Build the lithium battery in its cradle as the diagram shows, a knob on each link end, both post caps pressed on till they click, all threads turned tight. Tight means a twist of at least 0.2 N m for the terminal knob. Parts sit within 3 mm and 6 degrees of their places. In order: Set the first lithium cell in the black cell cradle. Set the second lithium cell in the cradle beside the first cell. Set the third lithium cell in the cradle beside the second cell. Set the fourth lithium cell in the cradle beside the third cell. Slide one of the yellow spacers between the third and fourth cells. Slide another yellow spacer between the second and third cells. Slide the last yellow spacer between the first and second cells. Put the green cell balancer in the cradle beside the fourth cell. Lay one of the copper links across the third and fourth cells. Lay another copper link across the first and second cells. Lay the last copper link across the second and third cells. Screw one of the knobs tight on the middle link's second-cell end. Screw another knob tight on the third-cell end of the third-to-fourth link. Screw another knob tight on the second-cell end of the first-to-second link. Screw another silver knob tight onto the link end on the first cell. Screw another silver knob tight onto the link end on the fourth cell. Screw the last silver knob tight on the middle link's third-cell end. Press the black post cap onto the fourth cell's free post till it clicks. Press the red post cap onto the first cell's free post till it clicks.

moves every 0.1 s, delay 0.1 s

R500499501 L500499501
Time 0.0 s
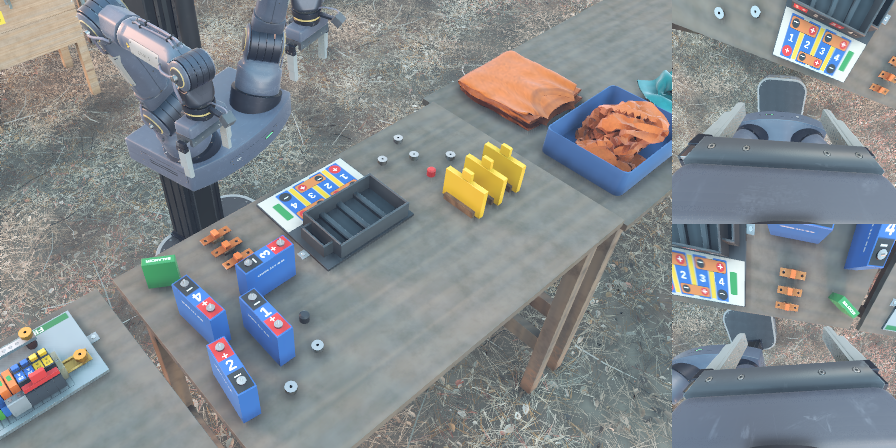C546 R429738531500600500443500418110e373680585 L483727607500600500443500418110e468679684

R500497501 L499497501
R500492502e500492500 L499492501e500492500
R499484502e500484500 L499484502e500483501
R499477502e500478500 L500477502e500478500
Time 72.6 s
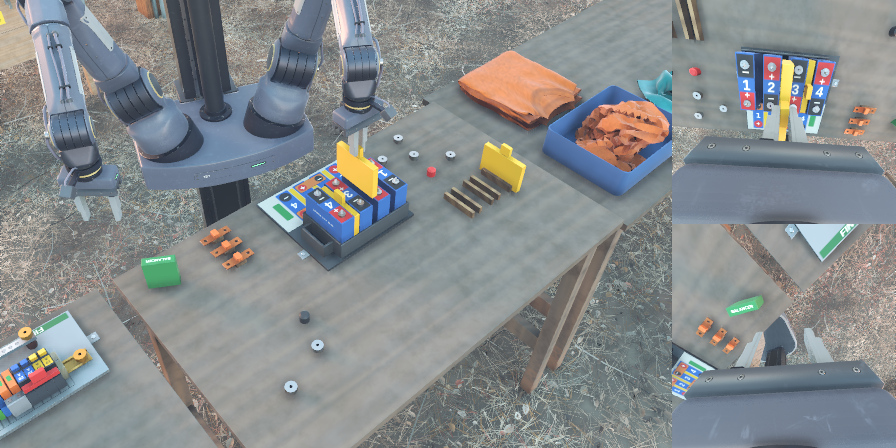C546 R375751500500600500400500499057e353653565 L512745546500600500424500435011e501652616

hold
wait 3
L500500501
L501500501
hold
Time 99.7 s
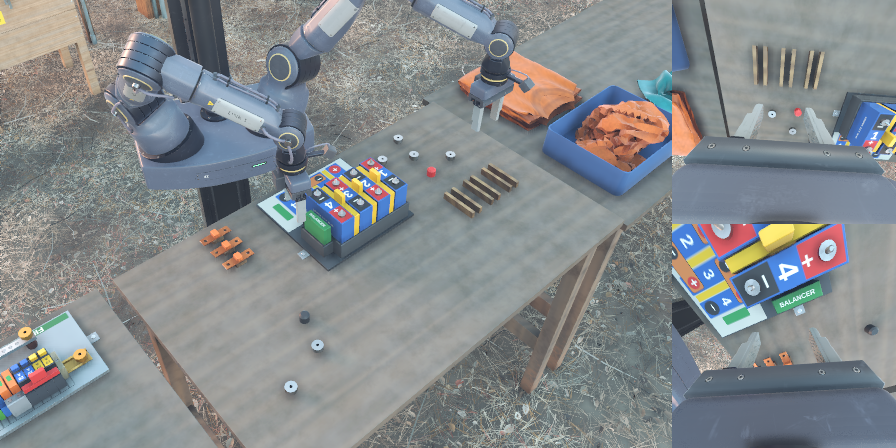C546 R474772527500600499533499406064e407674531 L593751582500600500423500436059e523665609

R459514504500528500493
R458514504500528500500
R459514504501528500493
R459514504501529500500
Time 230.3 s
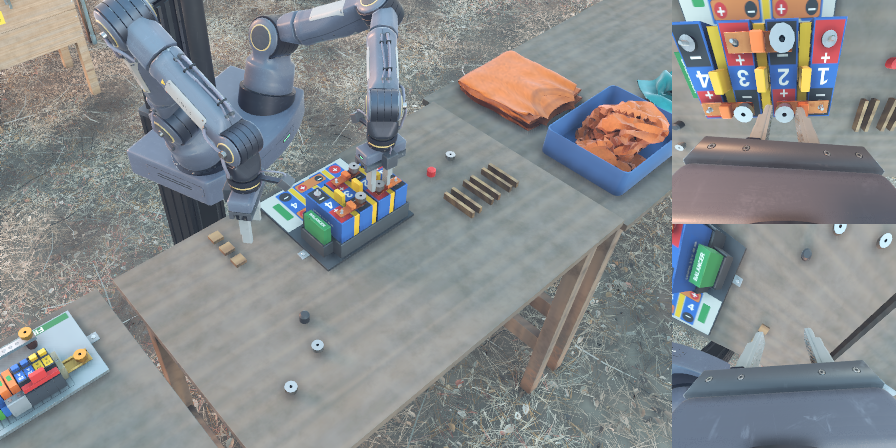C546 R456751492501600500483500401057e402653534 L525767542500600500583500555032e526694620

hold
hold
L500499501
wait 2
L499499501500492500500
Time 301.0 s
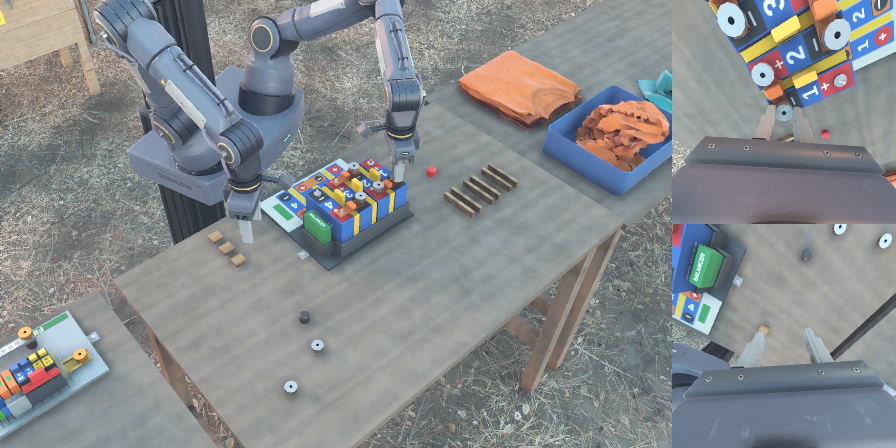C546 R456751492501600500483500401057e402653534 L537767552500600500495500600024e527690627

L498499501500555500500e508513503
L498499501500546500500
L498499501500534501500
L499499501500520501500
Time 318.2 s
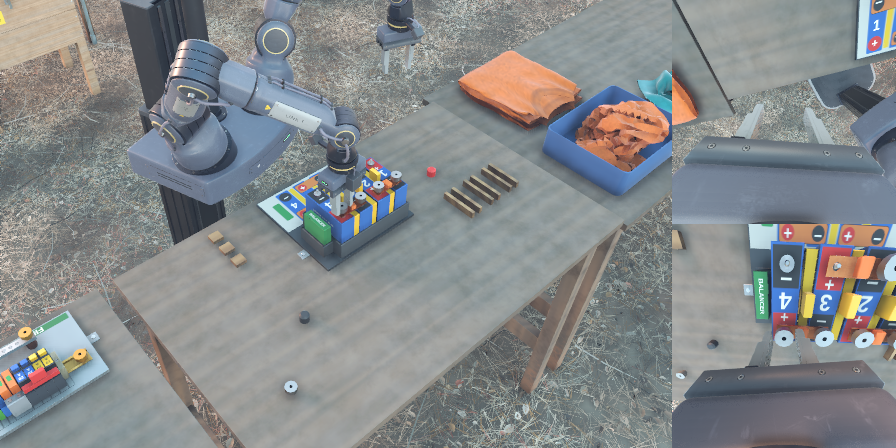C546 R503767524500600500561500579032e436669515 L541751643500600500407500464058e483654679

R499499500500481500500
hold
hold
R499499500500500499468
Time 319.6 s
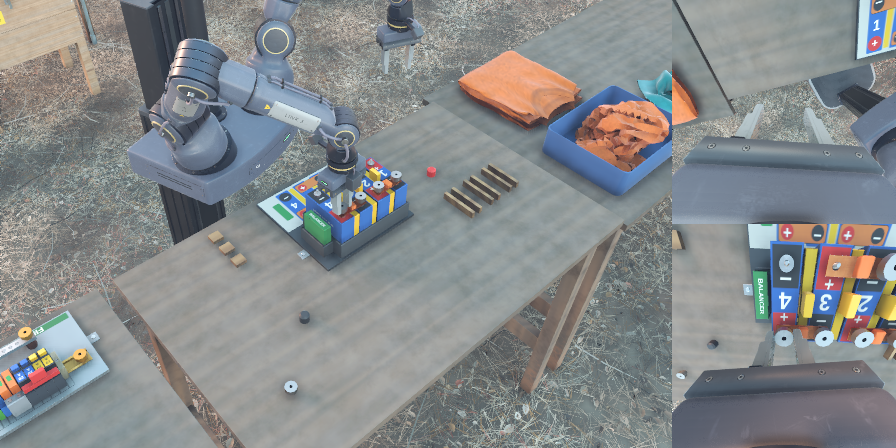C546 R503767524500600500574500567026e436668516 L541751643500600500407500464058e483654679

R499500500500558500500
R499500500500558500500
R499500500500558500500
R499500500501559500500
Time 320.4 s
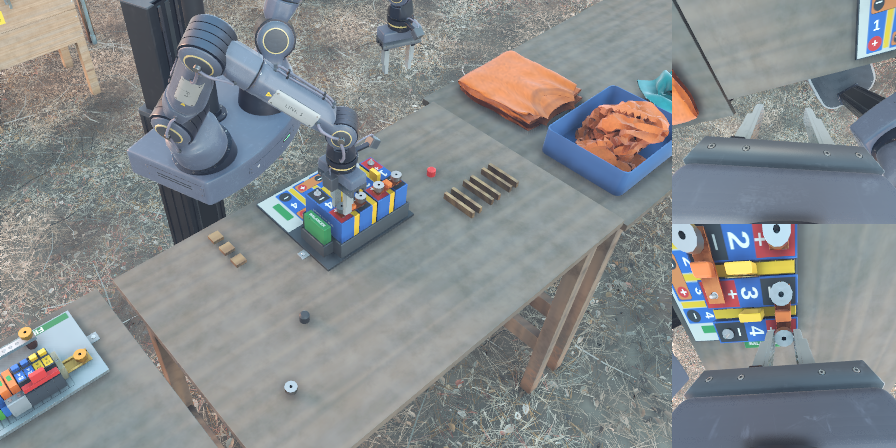C546 R503767524500600500558500419026e439663526 L541751643500600500407500464058e483654679

R499499500500557500500
R499499500500558500500
R499499500500558500500
R499499500500558500500
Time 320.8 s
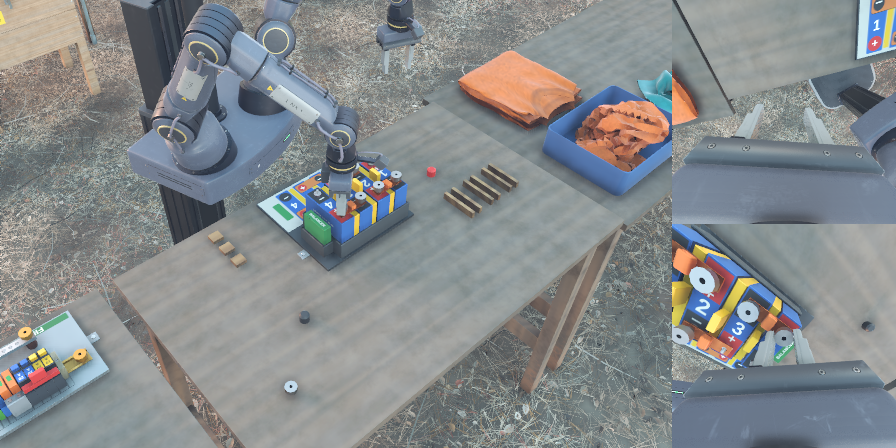C546 R503767524500600500479500402026e441661532 L541751643500600500407500464058e483654679

R499499499500559499500
R499499499500558499500
R499499499500557499500
R499499499500558499500
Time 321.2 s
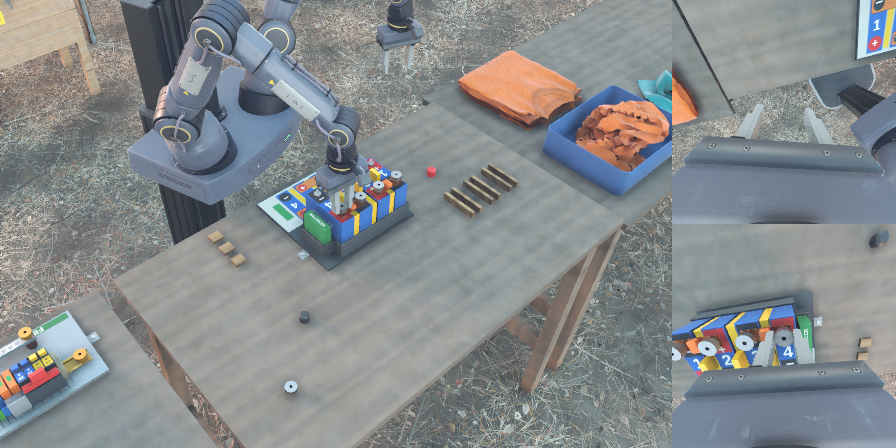C546 R503767524500600499413500450026e444659539 L541751643500600500407500464058e483654679

R499499499500558499500
R499499499500559499500
R499499499500558499500
R499499499500555499500
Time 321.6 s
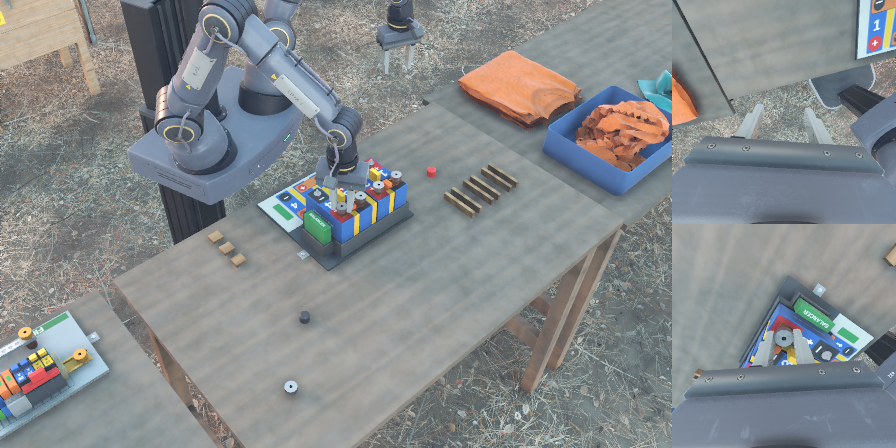C546 R503767524500600500405500531026e447658546 L541751643500600500407500464058e483654679

R499499499500547499500
R499499499500534499510
R499499499499519500506
R499499499499507500500
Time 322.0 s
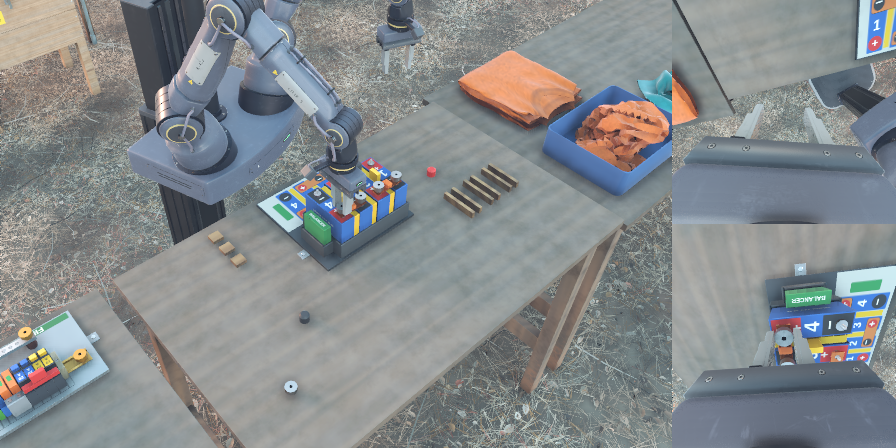C546 R503767524500600500439500579026e450659552 L541751643500600500407500464058e483654679

hold
hold
hold
hold
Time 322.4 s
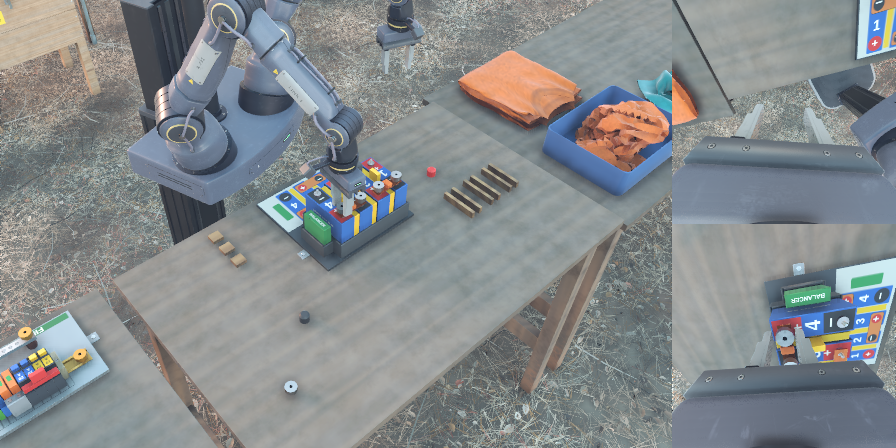C546 R503767524500600499441501581032e450659553 L541751643500600500407500464058e483654679

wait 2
R498499500500477500500
R498499500500453500500
R499499500500443500500
R499500500500443500500
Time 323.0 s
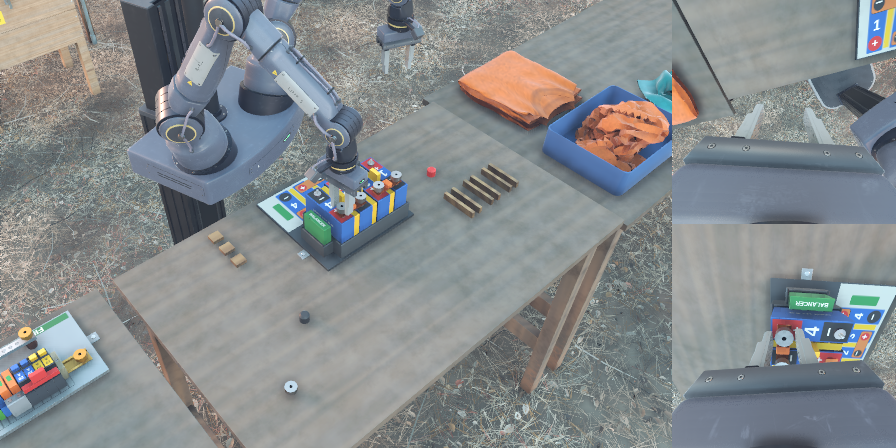C546 R503767524500600499418500558032e448658550 L541751643500600500407500464058e483654679

R499499500500443500500
R499499500500442500500
R499499500500443500500
R499500500500443500500
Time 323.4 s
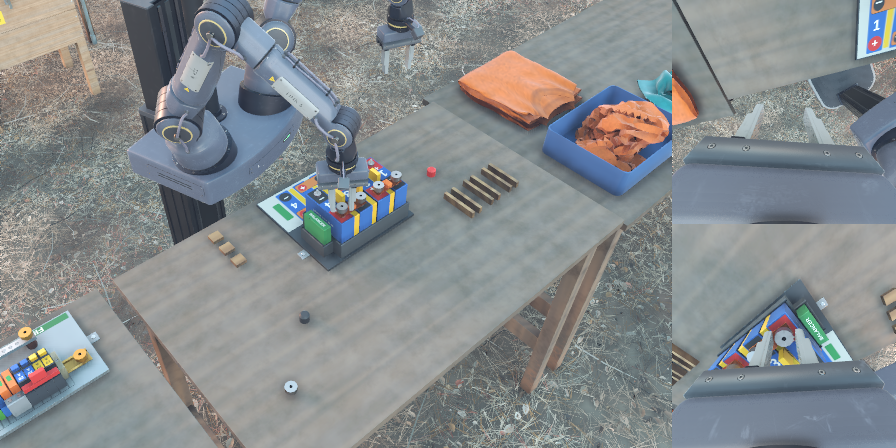C546 R503767524500600500402500478032e445659542 L541751643500600500407500464058e483654679

R499500500499442500500
R499500500499443500500
R498499500500442501500
R498499500500442501500
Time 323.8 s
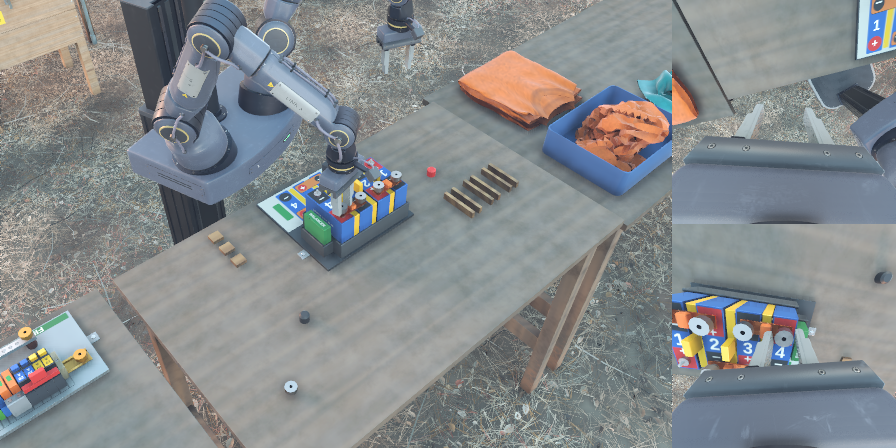C546 R503767524501600499450500413032e442660535 L541751643500600500407500464058e483654679

R499499500500442500500
R499500501500443500500
R499500500500442500500
R499500500500442500500
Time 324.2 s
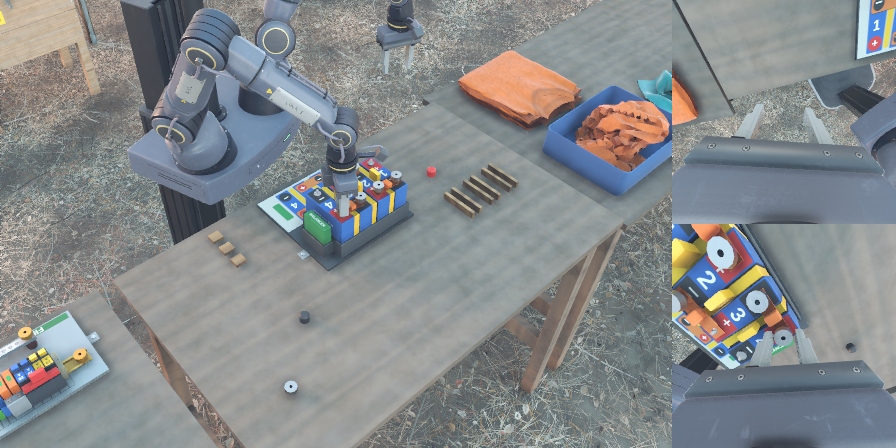C546 R503767524500600500531500405032e440662529 L541751643500600500407500464058e483654679

R499499500500442500500
R499499501499443500500
R499499501499443500500
R499500500500442500500
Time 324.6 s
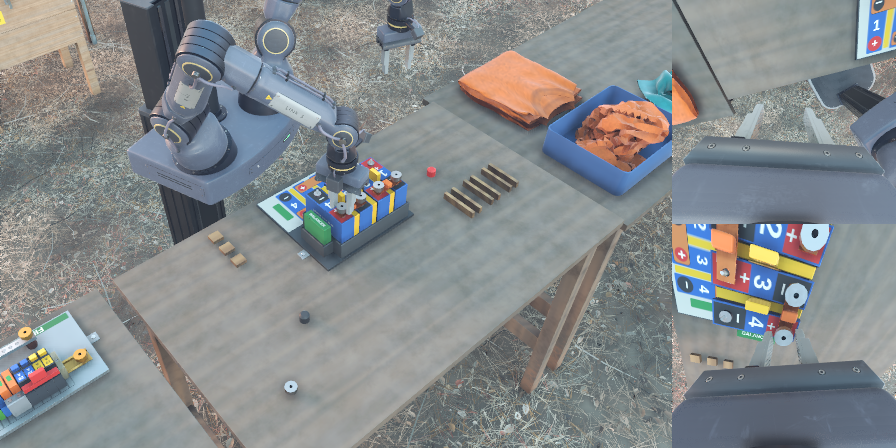C546 R503767524500600500592500460032e438664523 L541751643500600500407500464058e483654679

R499500500500442500500
R499500500500443500500
R499499501500443500500
R499499500500444500500
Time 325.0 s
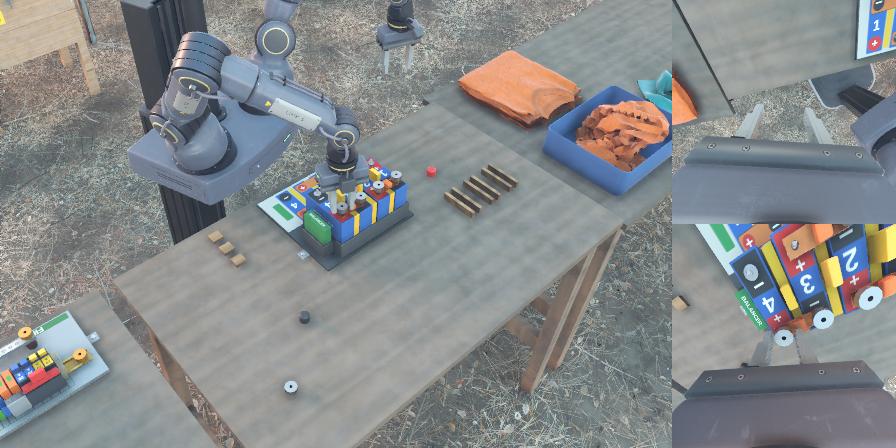C546 R503767524500600500591500541032e437667518 L541751643500600500407500464058e483654679

R499499500500453500500
R499500500500465500500
R499500501500481500500
hold
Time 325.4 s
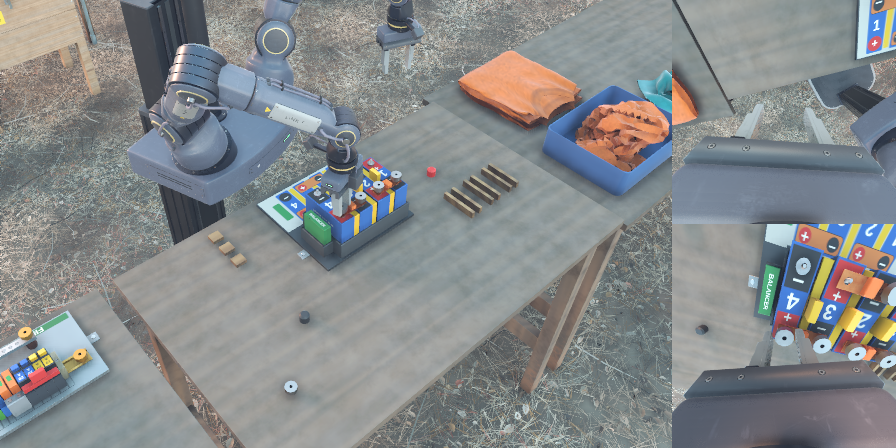C546 R503767523500600500545500589032e435670514 L541751643500600500407500464058e483654679

R499499501
R499499500500500500468
hold
hold
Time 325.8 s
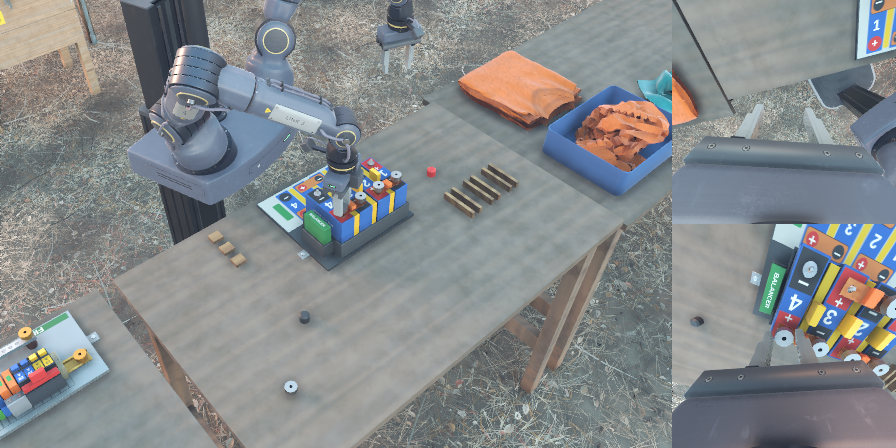C546 R503767524500600500540500592032e435670513 L541751643500600500407500464058e483654679

hold
hold
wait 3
R499499500500524499500
R499499500500547499500
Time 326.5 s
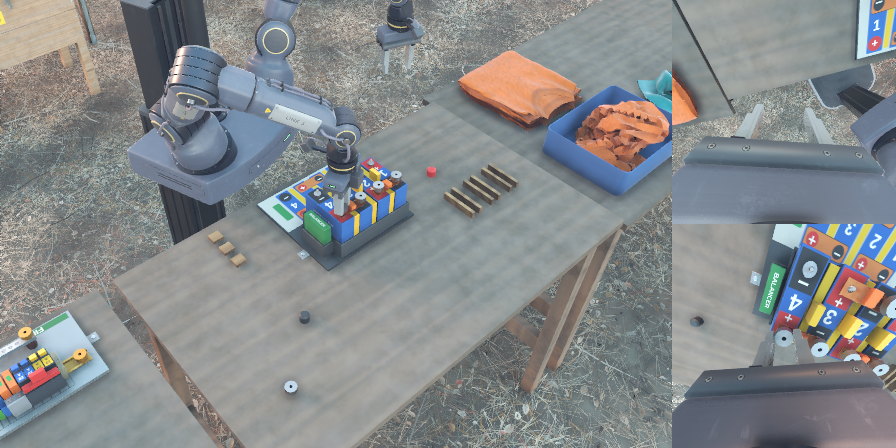C546 R503767524500600500543500590026e435670513 L541751643500600500407500464058e483654679

R499499500500557500500
R499499500500558500500
R499499500500559500500
R499499500500557500500
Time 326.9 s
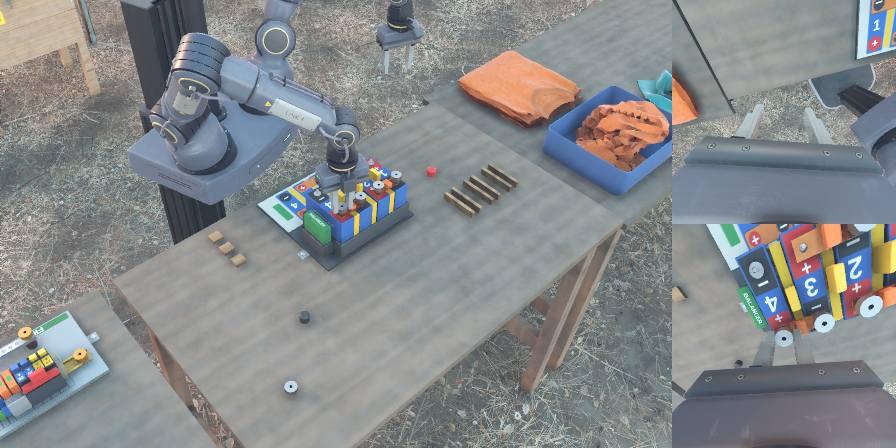C546 R503767524500600500598500520026e437666519 L541751643500600500407500464058e483654679

R499499500500557499500
R499499500500557499500
R499499500500558500500
R499499500500557500500
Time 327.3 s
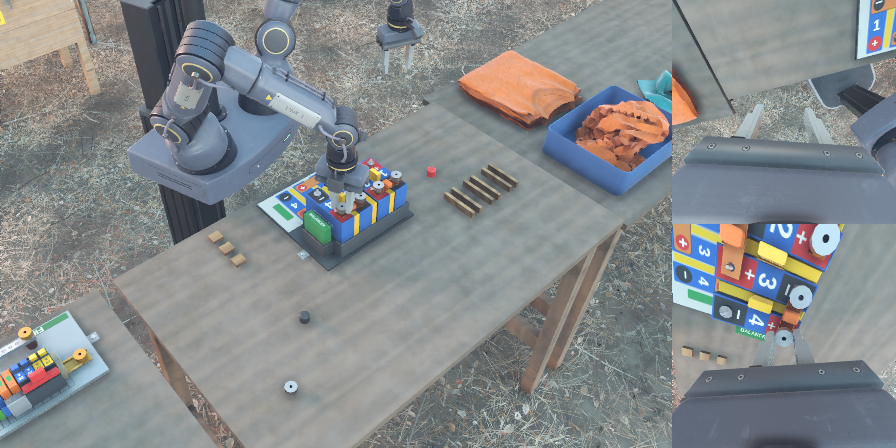C546 R503767524500600500587500450026e438664523 L541751643500600500407500464058e483654679

R499499500500559499500
R499499500500557499500
R499499500500559500500
R499499500500558500500
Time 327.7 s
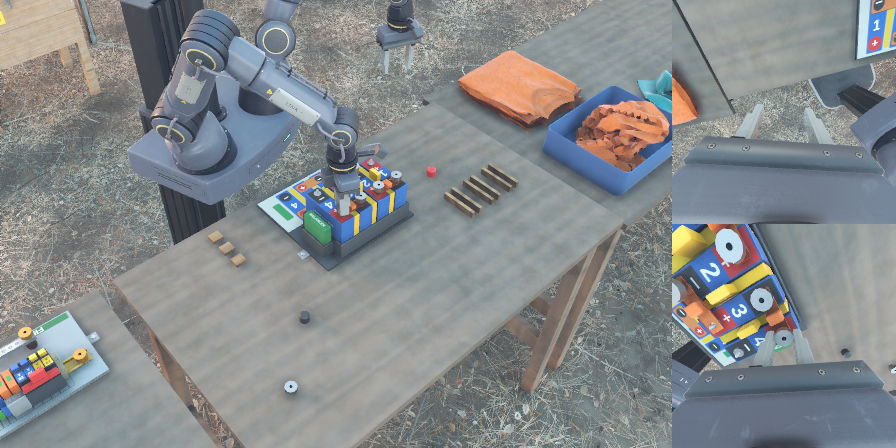C546 R503767524500600500521500402026e440662529 L541751643500600500407500464058e483654679

R499499500500558499500
R499499500500558499500
R499499500500558500500
R499499500501557500500
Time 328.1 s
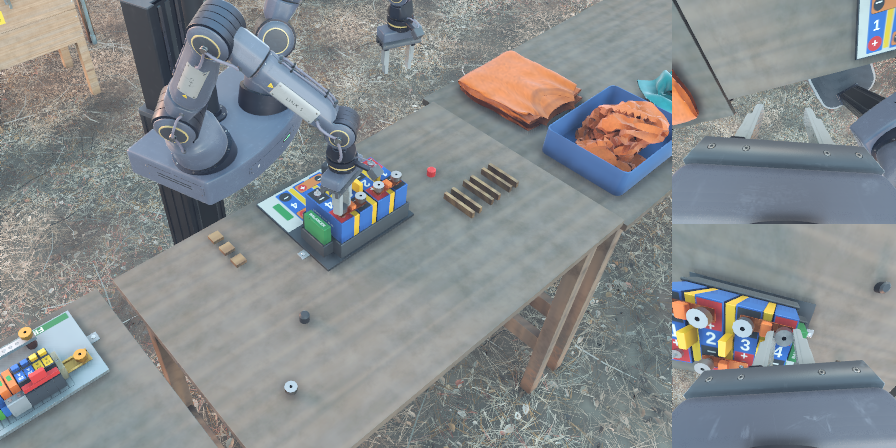C546 R503767524500600499441500419025e442660535 L541751643500600500407500464058e483654679

R499499500501558499500
R499499499500557499500
R499499500500559500500
R499499500500558500500
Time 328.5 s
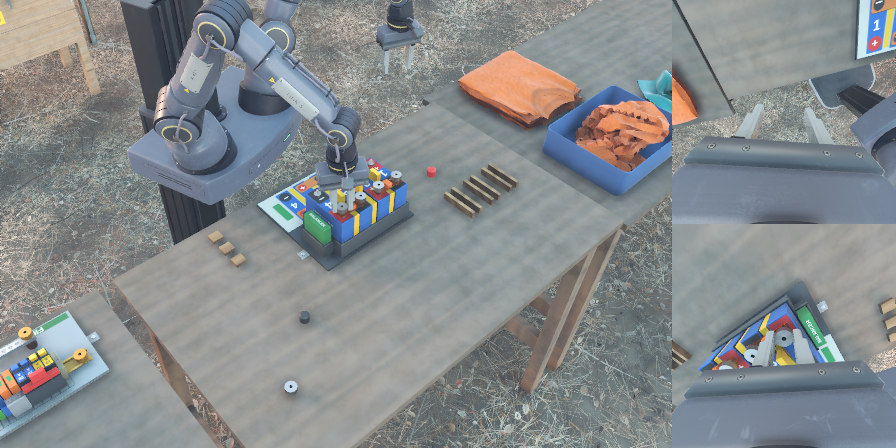C546 R503767524500600500400500490025e445659541 L541751643500600500407500464058e483654679

R499499500500557500500
R499499499500556500500
R499499499500547499500
R499498499500534500510
